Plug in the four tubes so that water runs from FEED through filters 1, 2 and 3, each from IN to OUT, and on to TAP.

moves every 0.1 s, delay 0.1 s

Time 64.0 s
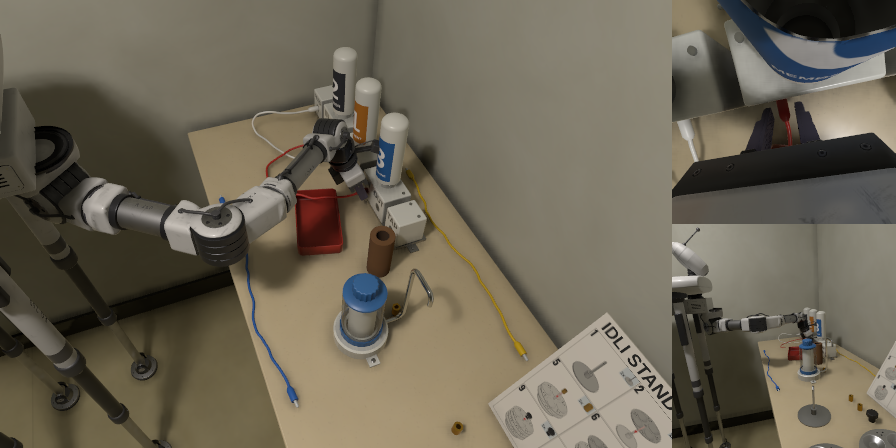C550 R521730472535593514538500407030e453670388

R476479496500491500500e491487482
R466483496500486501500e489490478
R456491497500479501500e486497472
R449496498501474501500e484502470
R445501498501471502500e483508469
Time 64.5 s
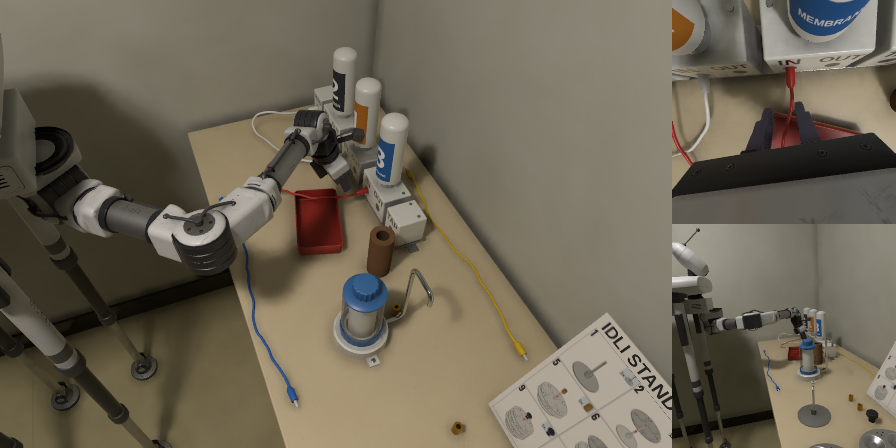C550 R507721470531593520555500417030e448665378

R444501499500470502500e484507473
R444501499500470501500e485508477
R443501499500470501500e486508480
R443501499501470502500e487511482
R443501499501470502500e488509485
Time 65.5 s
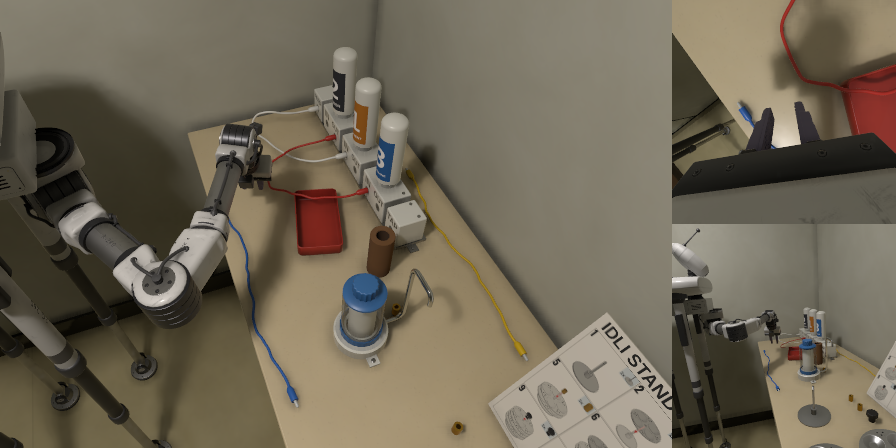C550 R450721468497593537600501506030e435674359

R460501498500479501500e501507500
R473500499500486501500e502506501
R485499500500492501500e502502501
R494500500e501500501
R498500500500499500500e500499500
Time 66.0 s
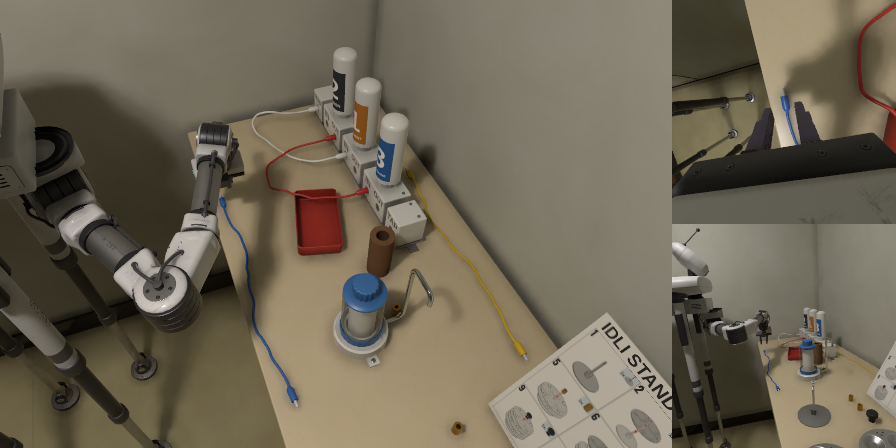C550 R432721467485593534593502537030e435676358

hold
hold
R500504501
R500510502
R499518503501501500500
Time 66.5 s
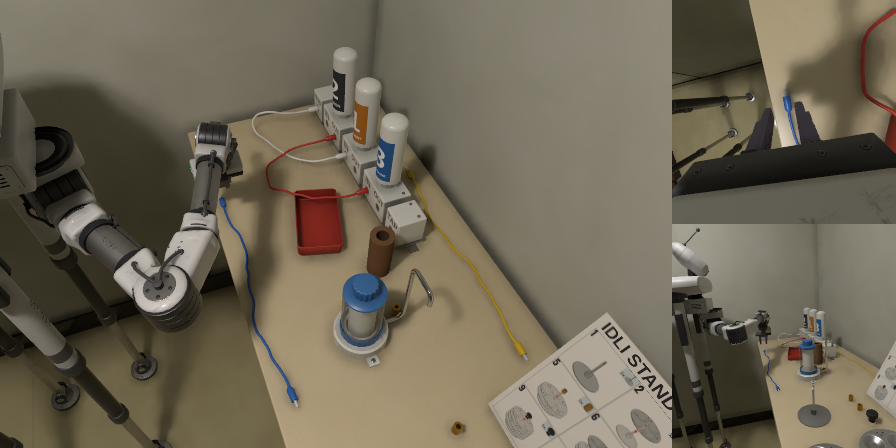C550 R431722467484593534593502538030e435676358

R499524503501501499500
R499529502
R499529502500501499500e500510501
R500525501
R500518500
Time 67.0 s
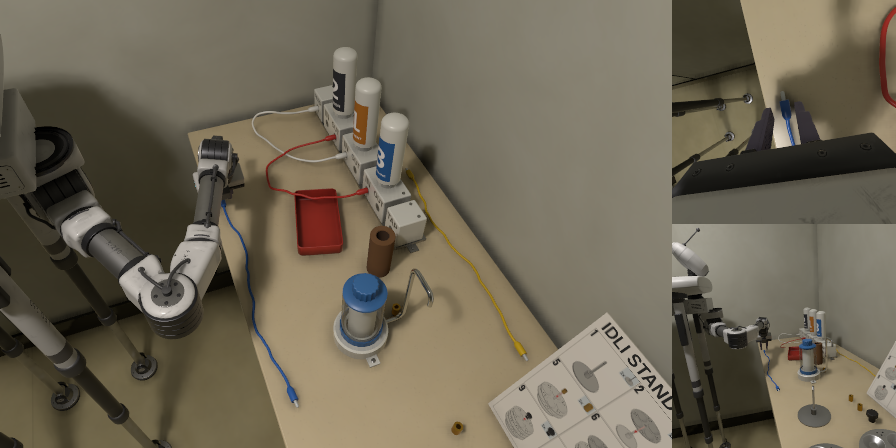C550 R431734469486593535593501537030e435682359

R500510500
R500504500
hold
hold
R500504500500500500470
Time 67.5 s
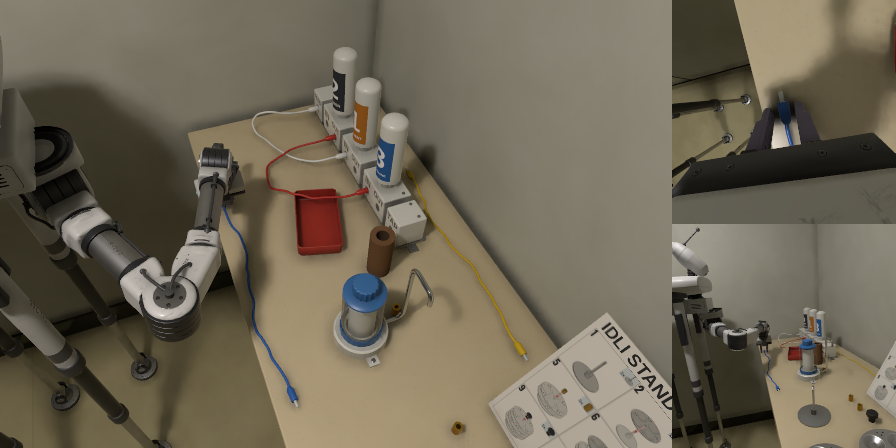C550 R431738469487593535593500536030e435684359

hold
hold
hold
hold
hold
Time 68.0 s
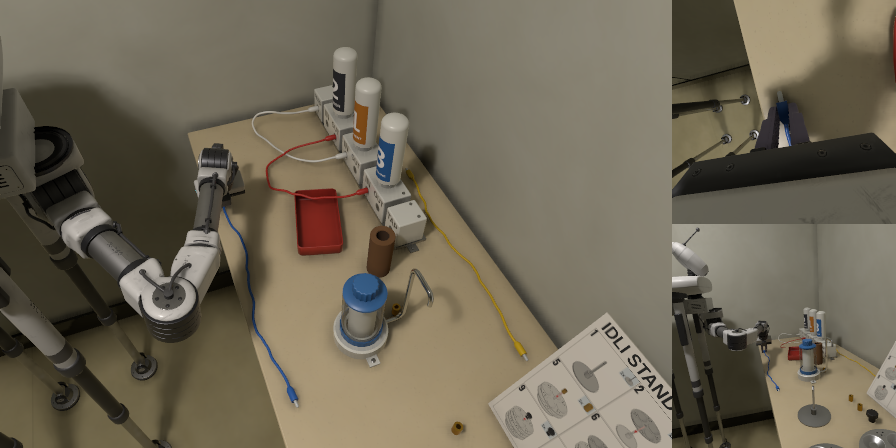C550 R431738469487593536593499536014e435684358

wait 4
R500500501
R501495501
R507486505500504501500
R516478510500508500500
R528474517500514500500e514481515
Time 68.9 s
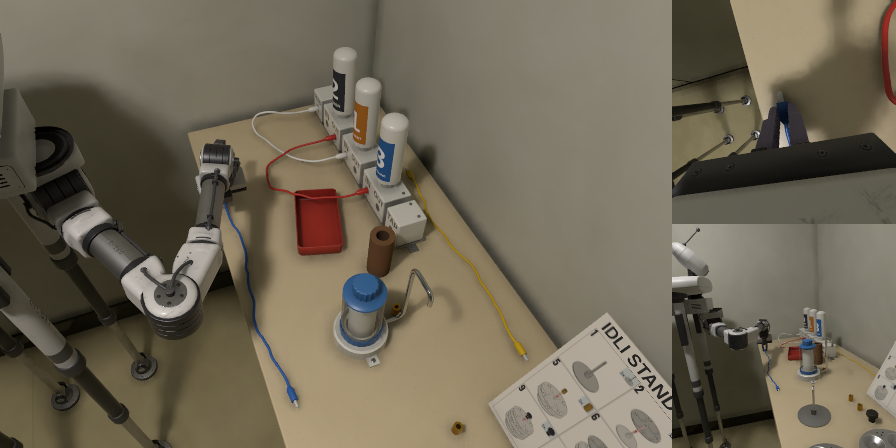C550 R433735470487592536594500533013e435683359

R538472524500520500500e518478520
R545473529500524500500
R548475533500527499500
R549479535500528499500
R549482537500529499500e521478540
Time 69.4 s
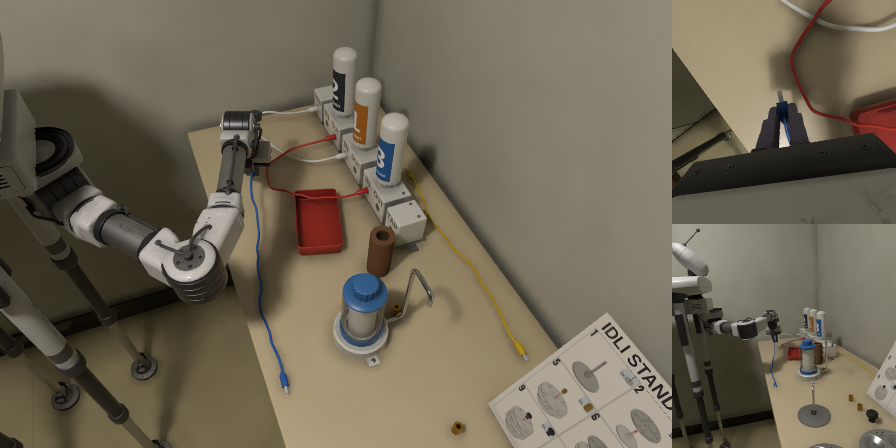C550 R454722484501593537600501495013e445674371

R548485539500529499500e520478544
R547487541500530499500e518479547
R542493542500530499500
R535499543500530499500
R525508546500529498500
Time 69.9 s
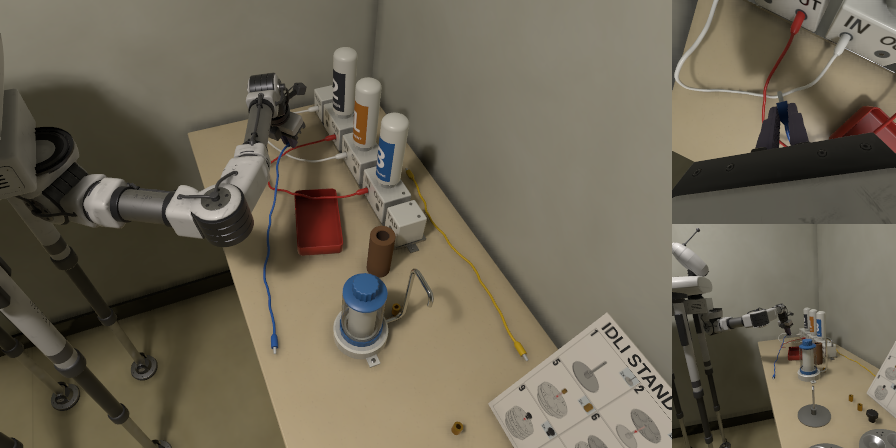C550 R476715504519593532584501446013e454664394

R516518548500529498500e509499563
R509525549500529499500e505504565
R506527548500527499500e500506564
R507525541500522499500
R510519532500516499500
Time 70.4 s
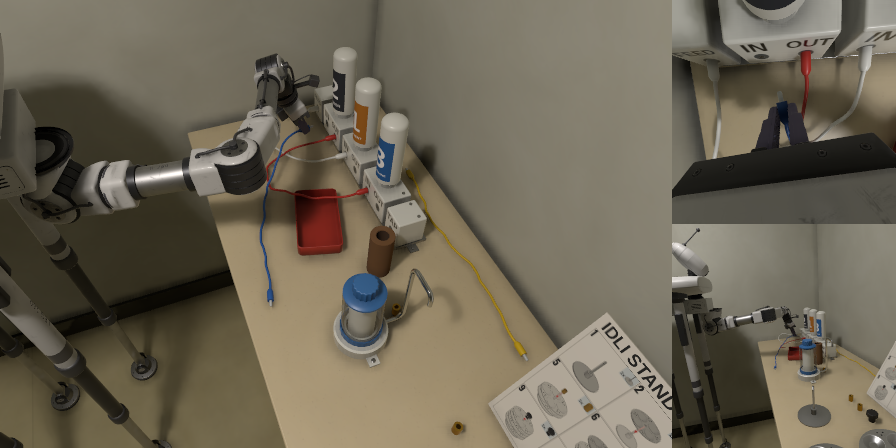C550 R483725529532593518548500413013e457665426

R513513520500509499500
R513508511500504499500
R510504505
R505502503
R502501501
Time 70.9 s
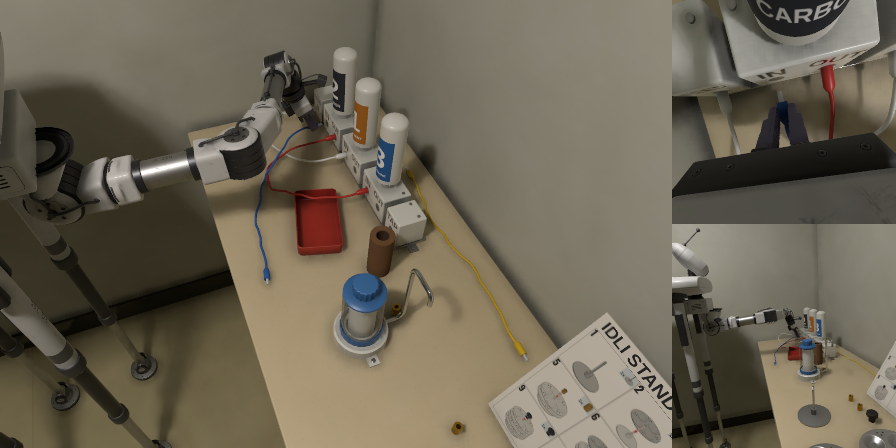C550 R488730537535593514538500407013e455669440

hold
hold
R501501500
R503502501
R505502502501500500500
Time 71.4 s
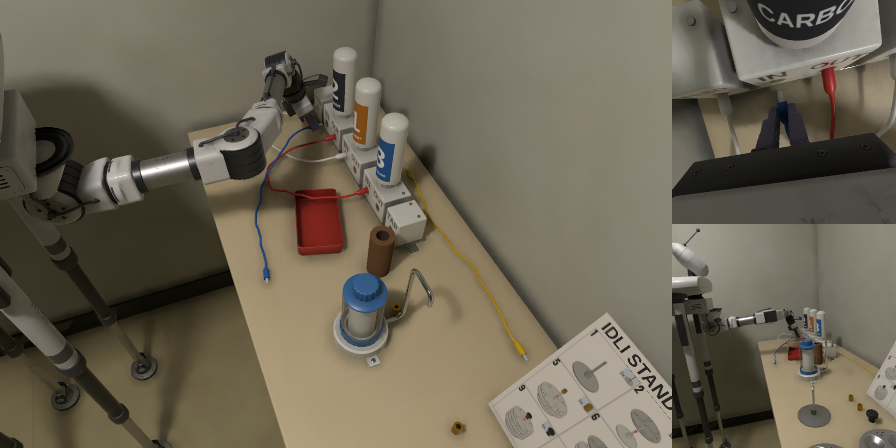C550 R489731537535593514538500407013e455669441

R506501502
R506500502
R505499503
R505499503
R505500503
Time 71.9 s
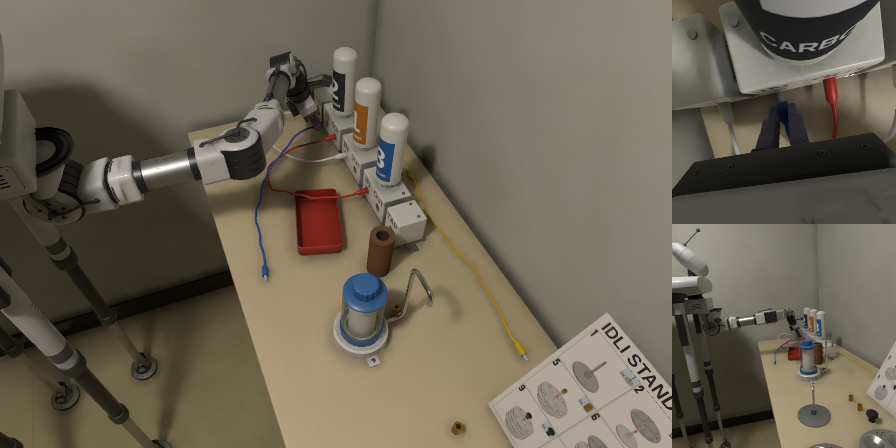C550 R492731538535593515538501407013e455670442

R506500502
R506500503500500499500
R507500503
R508500503e499498503
R509501502501500498500e499496501
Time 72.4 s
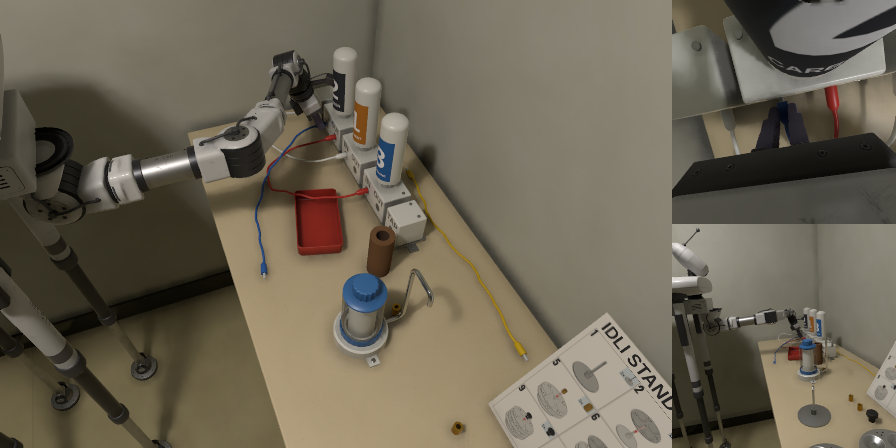C550 R494731539535593514537500407013e455671443

R510501502e500500502
R512501502501500497500e500503500
R514501503502500497500e500500500
R513502502502501497500e500500502
R515502502502501496500
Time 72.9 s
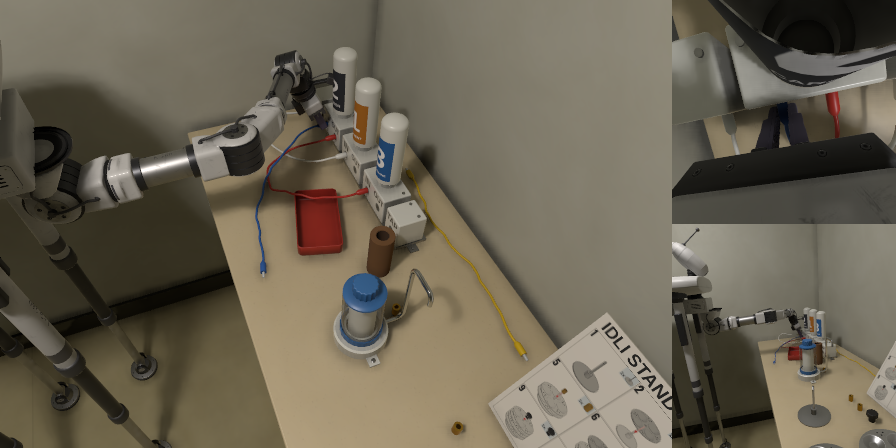C550 R495731539535592515538500407013e454670444

R518502502
R520502502
R501503501500500500500
hold
R501503500
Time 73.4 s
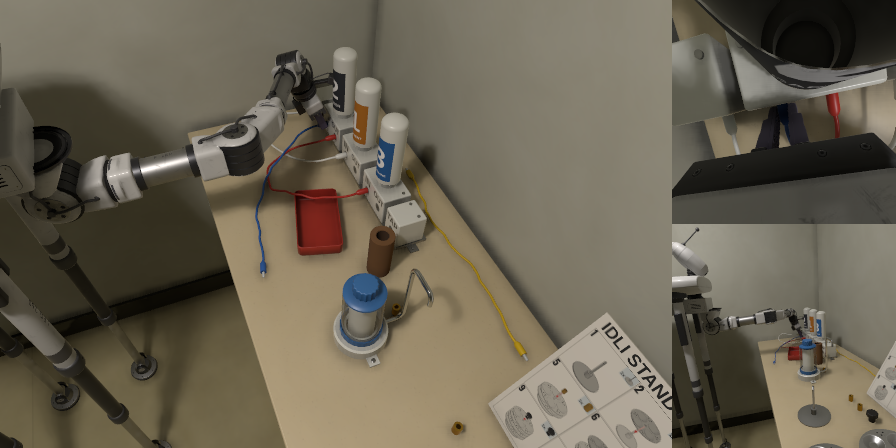C550 R495731540535593514538500407013e454670444

hold
hold
hold
R500503499
R499503499
R498503499
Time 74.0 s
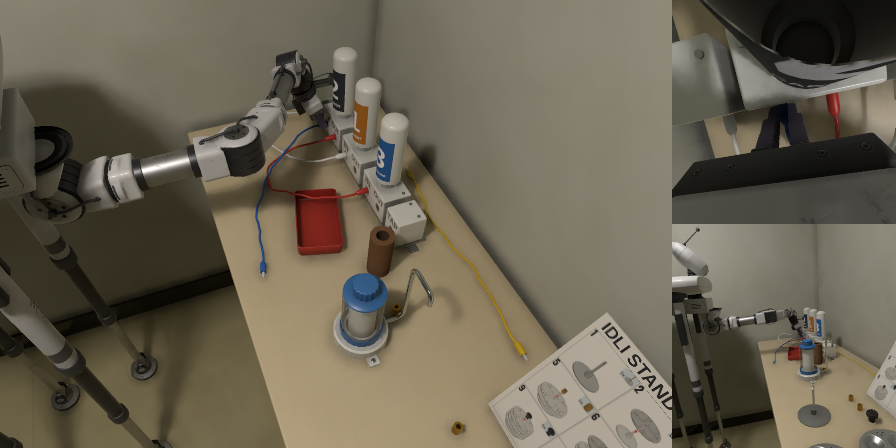C550 R495731540535593515538501407013e454670444

hold
hold
R499503499499500501517
R500503499
hold
hold
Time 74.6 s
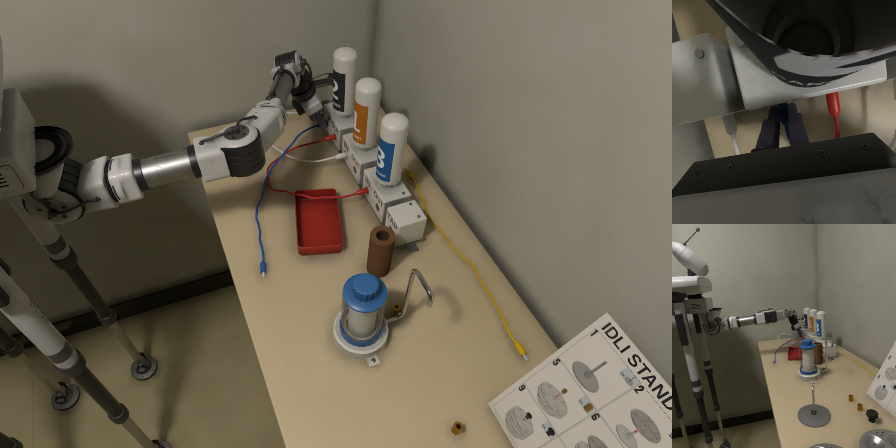C550 R495731540536592515538500407013e454670444

R500500500
hold
R498496499
R495492498
R492484494500501500500e501487493
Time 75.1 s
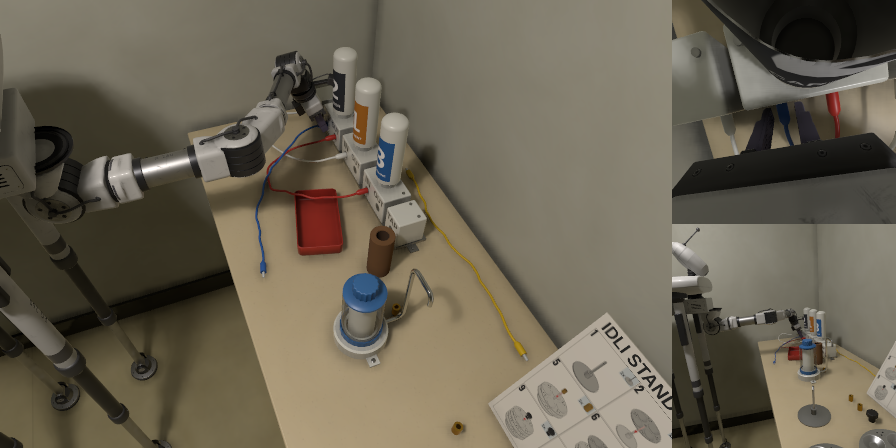C550 R495731539535593514538500407030e454670444

R490479489500504500500
R489479477500509500500
R487484465500514500500
R486491451500521500500e504486465
R485496442500525500500e503487462
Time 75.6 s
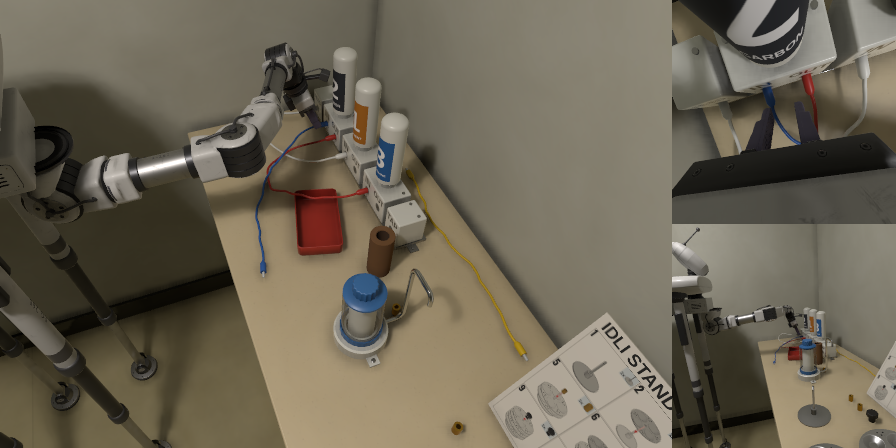C550 R490722530536593510527500404030e456664436

R485500437499528500500e501488459
R485501436499529500500e499490459
R484501435499529500500e498493459
R484501435499529501500e496494457
R484500435500529501500e494495458
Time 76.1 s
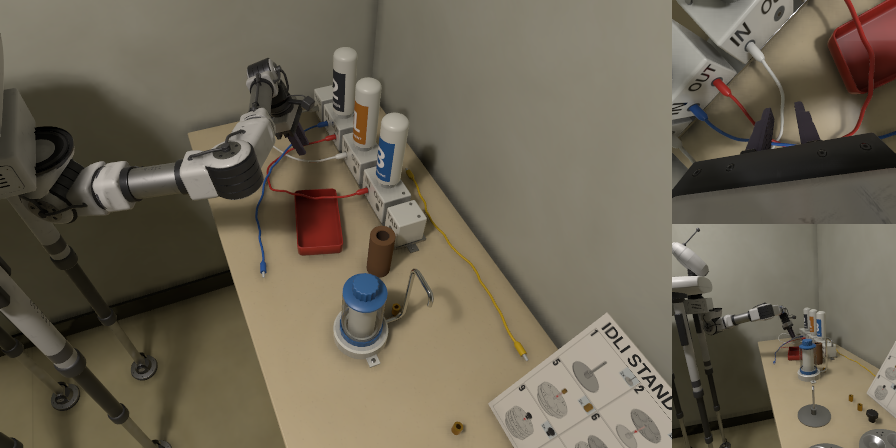C550 R482722500538592492480500402030e456658415

R484501435499529500500e492496457
R484501435499529500500e490497458
R484501435499530500500e487496456
R485501434500530501500e484498455
R485501435500529501500e480497452
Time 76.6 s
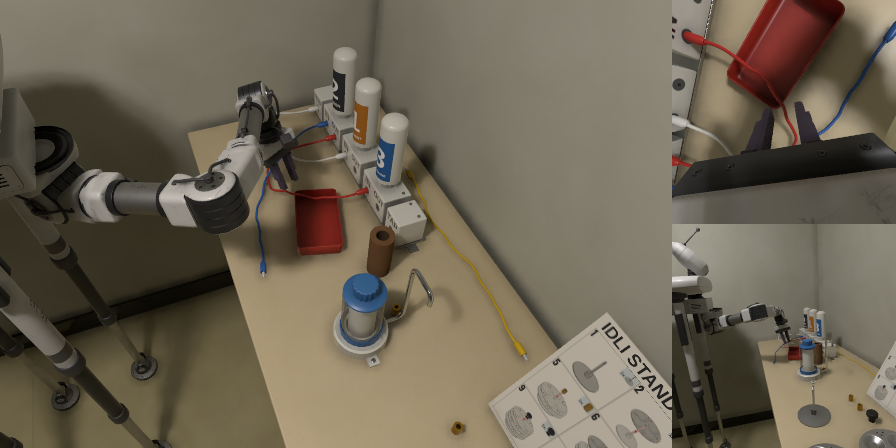C550 R475722467529592475435500424030e452656393

R484501435500529500500
R484501436499529500500e473495454
R485500437499528500500e468482459
R486500441499526501500e466479463
R488500453500521500500e471487470
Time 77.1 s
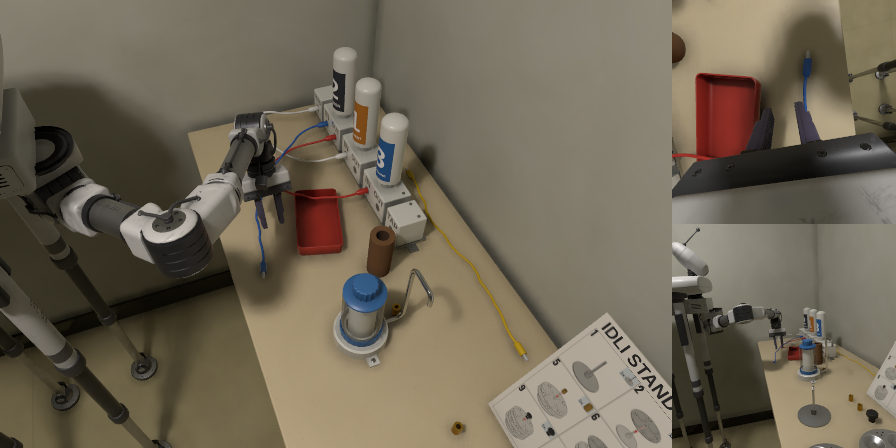C550 R467722434513593464406500465030e440653369

R491501466500515500500
R495501481500509500500
R498500492
R500500498
hold
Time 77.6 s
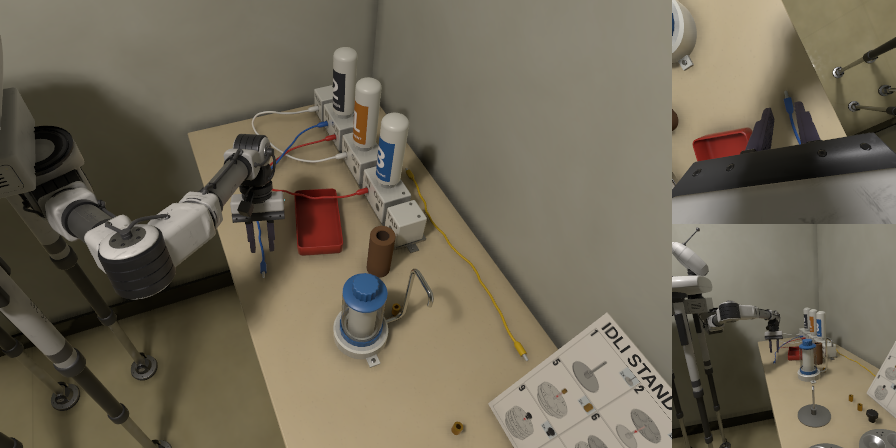C550 R463722418504593463401500488030e430649358

hold
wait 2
R499504500
R499509499
R498517499500499500500
R498524499
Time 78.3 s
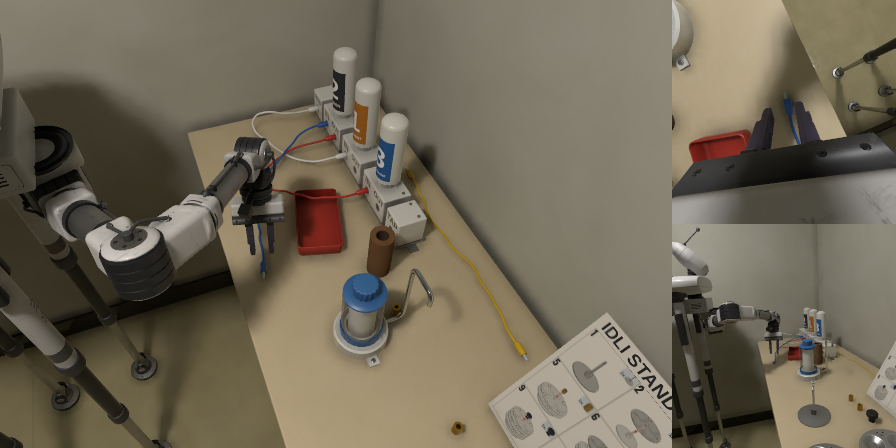C550 R463725418504593462401499488030e430650358

R498529500500499500500
R498529500e505513500
R499523500e504509501
R500516500
R500509500
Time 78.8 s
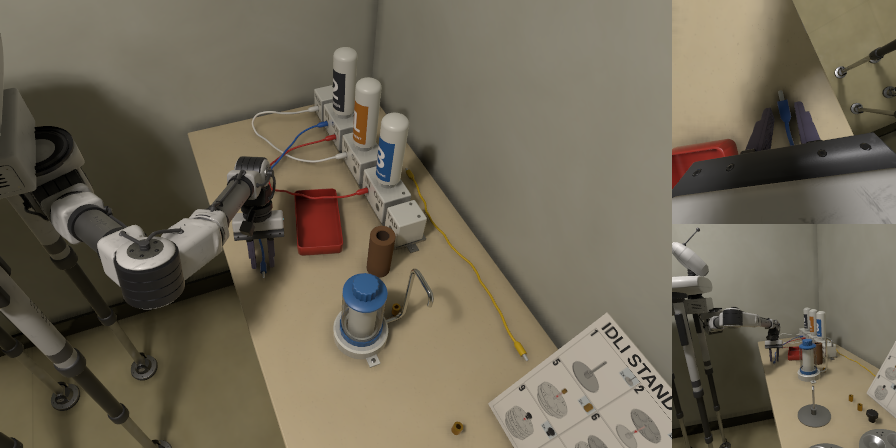C550 R462738418504592462401499487030e433657359

R500505500
R500502500500499500470
hold
hold
hold
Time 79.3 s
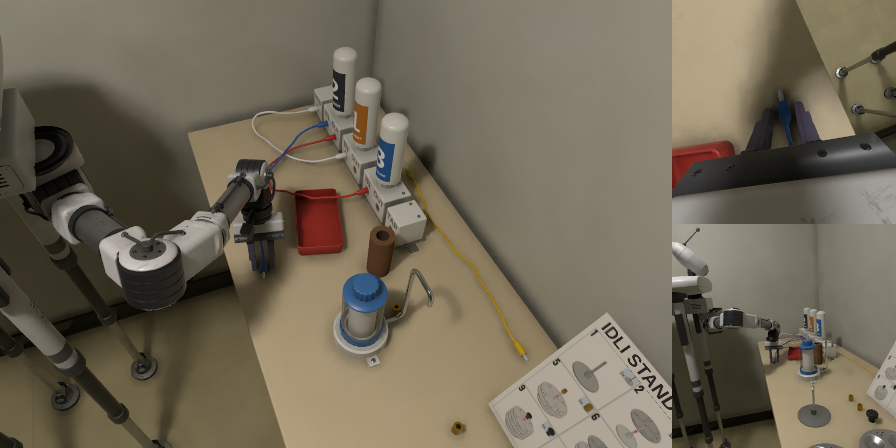C550 R462739418505592462401500486030e433658359

hold
hold
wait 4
R499499500
R499494501
R502485507500496500500
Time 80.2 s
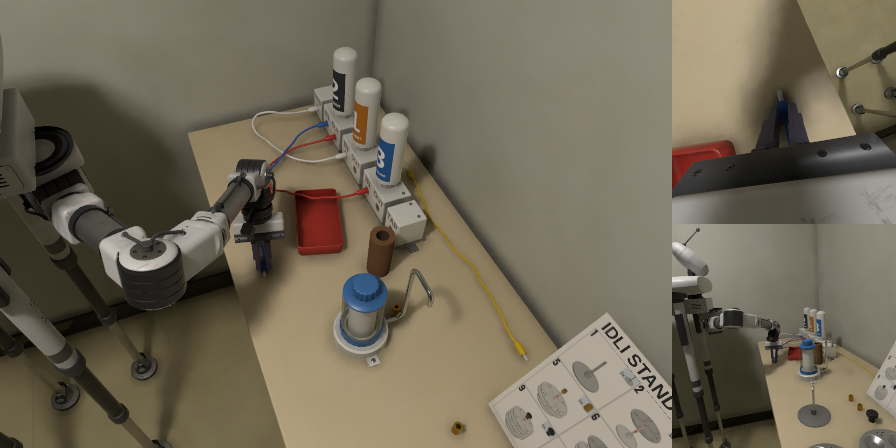C550 R462739418505592462401500486013e433658359

R506476516500491500500
R510470528500484500500
R514468537500478500500e514483523
R518468545500473500500e517483528
R522469549501472501500e518487532
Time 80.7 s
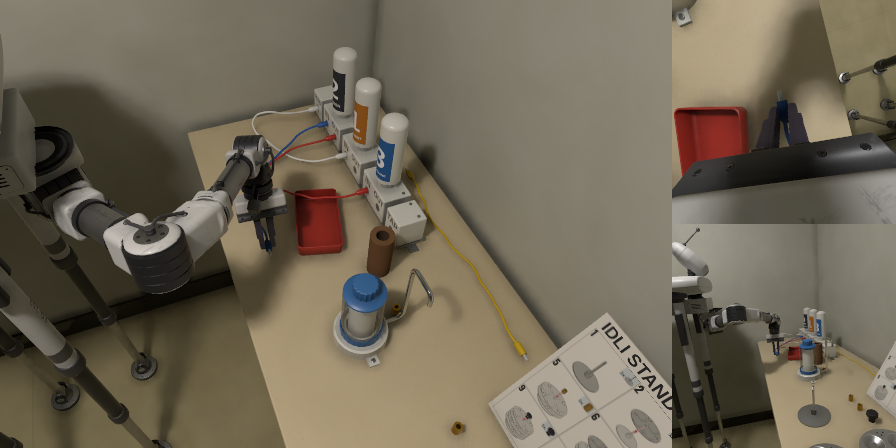C550 R466727428513592464406500466013e437652365

R524471552501471501500e518491533
R526473552500471500500e516491531
R528474552500470500500e515493532
R529475552501470500500e514497531
R529476552501471500500e513499530
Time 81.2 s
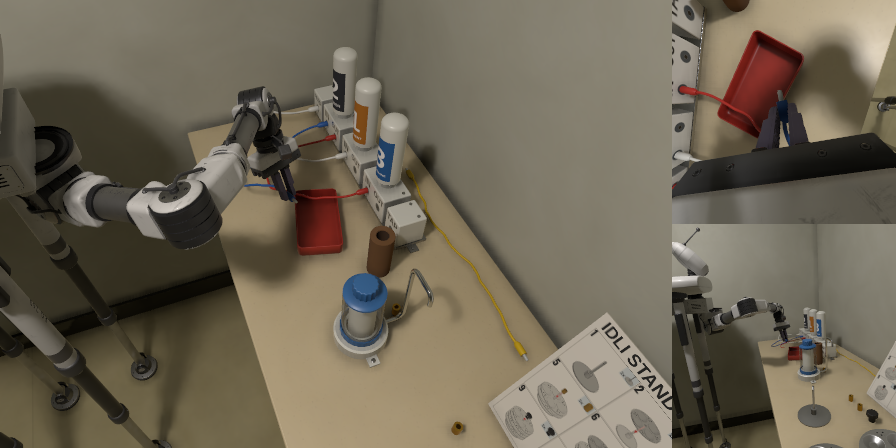C550 R478712454528593475435499424013e445647382

R528479550501471500500e511499529
R526489545500470500500e510504524
R525502537500470500500e509511516
R523521527500470500500e508519506
R521537518501471500500e507527498
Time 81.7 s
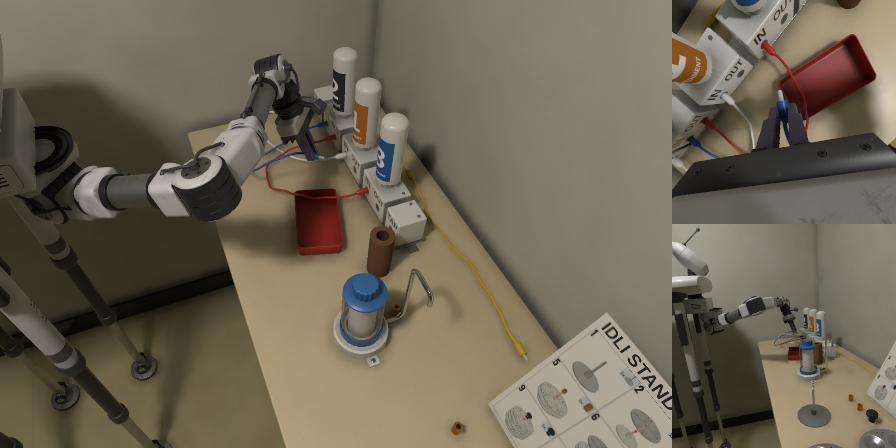C550 R491705478536593492482499402013e451648395

R519546512501471500500e506532493
R518548510501473500500e505533493
R519542509500478500500e505529499
R520533509500483500500e504523502
R518521508500490500500e504515507
